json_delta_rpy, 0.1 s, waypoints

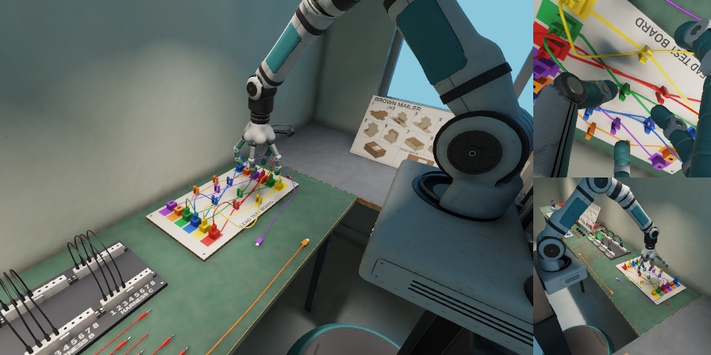R 578 -149 916, 0 -2 -100, 40 92 -2, 61, tips 0 -21 147, 74 -24 147, 22 31 152, -34 46 146, -112 -36 129. Base. Camera 162 532 1367, 41 -74 -54, -85 -52 7

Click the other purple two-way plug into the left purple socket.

{"arm": {"position": {"x": -38.7, "y": 52.8, "z": -6.5}, "rotation": {"roll": -0.3, "pitch": 0.2, "yaw": -21.5}, "grip": 0.33, "thumb": {"thumb_x": 0.0, "thumb_y": -0.2, "thumb_z": -0.1}, "index": {"index_x": -0.2, "index_y": 0.0, "index_z": 0.2}, "middle": {"middle_x": -8.8, "middle_y": -12.5, "middle_z": -4.6}, "ring": {"ring_x": 0.0, "ring_y": 0.1, "ring_z": -0.1}, "little": {"little_x": 1.4, "little_y": 0.4, "little_z": 0.8}}, "base": {"forward": -0.1, "left": 0.3, "turn_left": 0.0}}
